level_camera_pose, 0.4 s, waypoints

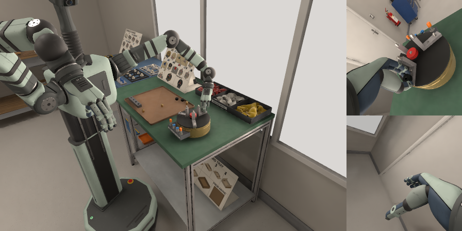R -214 304 476, 0 100 0, 81 0 -59, 81, tips 13 -10 103, 18 89 104, 3 89 105, -11 90 102. L 127 654 1062, -1 100 -1, 28 1 96, 16, tips 11 -25 104, 20 -52 105, 5 -55 105, -9 -36 47. Base. Camera 762, -4 54 84, 100 7 0
R446576369500600500581500441081t500500500i500500500m500500500r500500500 L532664515499600499528501596016t500500500i500500500m500500500r500500500 B500500500

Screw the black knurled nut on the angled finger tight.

L533664516500600500525500597016t500501500i499499500m500499500r500501500
